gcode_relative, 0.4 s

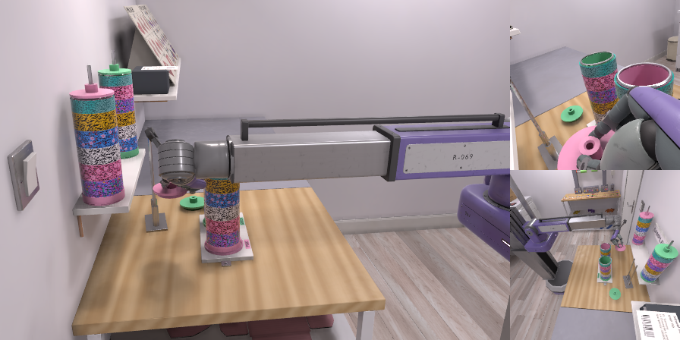R 842 -162 208, 49 -59 -65, -77 -64 -1, 2, tips 16 31 122, 16 64 122, 7 32 70, -8 29 64, -17 31 57. Base. Camera 798 882 611, -14 -93 -34, -99 14 0

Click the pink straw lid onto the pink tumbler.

G91 G1 X-38.5 Y-18.6 Z83.1 A0.0 B0.0 C0.0 S0.0
M100 (thumb) 0.2 3.3 -1.4
M100 (index) 0.4 -3.3 -1.5
